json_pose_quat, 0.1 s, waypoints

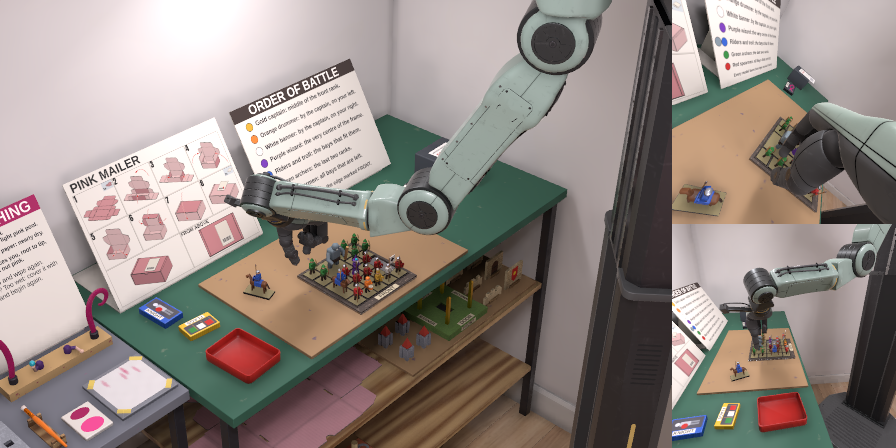R 539 -264 109, -3 -6 -100, -54 -84 7, 9, tips 19 36 149, 21 76 150, 8 52 87, -14 49 79. Base. Camera 287 1518 1370, 8 -83 -55, -100 -9 -1
{"arm": {"position": [0.539, -0.264, 0.109], "rotation": [0.032, 0.959, -0.280, -0.008], "gripper": 0.009, "thumb": [0.019, 0.036, 0.149], "index": [0.021, 0.076, 0.150], "middle": [0.008, 0.052, 0.087], "ring": [-0.014, 0.049, 0.079]}, "base": [0.000, 0.000, 0.000]}

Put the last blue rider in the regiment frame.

{"arm": {"position": [0.606, -0.242, 0.108], "rotation": [0.039, 0.973, -0.213, 0.081], "thumb": [0.019, 0.036, 0.148], "middle": [0.008, 0.052, 0.089], "ring": [-0.014, 0.048, 0.080]}}
